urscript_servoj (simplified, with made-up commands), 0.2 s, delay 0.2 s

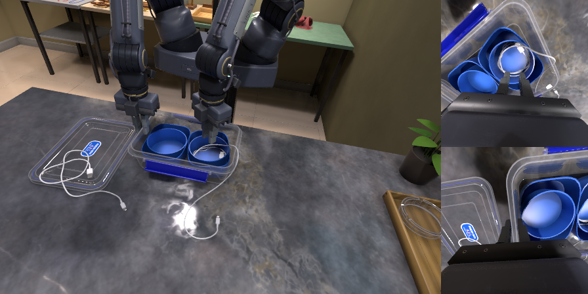R joints -20 55 -22 107 -5 22 11, 439 -150 81, 0 1 -100, 0 100 1, 14. L joints -30 56 -17 101 -9 30 -11, 447 61 110, 0 0 -100, 62 79 0, 20. Torso joints 579. Base. Camera 982 162 560, -74 -9 -67, -19 98 8
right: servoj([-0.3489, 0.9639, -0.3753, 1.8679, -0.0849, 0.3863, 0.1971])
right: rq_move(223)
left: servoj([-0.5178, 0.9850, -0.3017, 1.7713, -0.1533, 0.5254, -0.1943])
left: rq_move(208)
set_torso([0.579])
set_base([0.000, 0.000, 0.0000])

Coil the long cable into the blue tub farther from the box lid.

right: servoj([-0.3530, 0.9698, -0.3789, 1.8656, -0.0848, 0.3853, 0.2016])
right: rq_move(255)
left: servoj([-0.3642, 0.9601, -0.0986, 1.7731, -0.4736, 0.5665, -0.9043])
set_torso([0.580])
set_base([0.000, 0.000, 0.0002])
